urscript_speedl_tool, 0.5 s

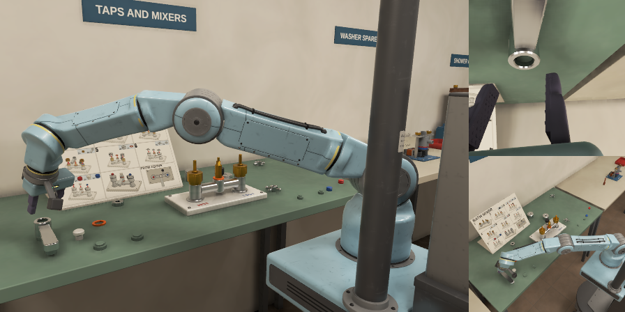R -464 305 816, -37 90 23, -52 0 -85, 52. Base. Camera 397, 0 21 98, 100 -1 0

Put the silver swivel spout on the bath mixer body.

speedl(in_tool([0.008, -0.015, 0.095, 0.00, 0.00, 0.01]), a=5)
rq_move(70)
set_base([0.000, 0.000, 0.000])
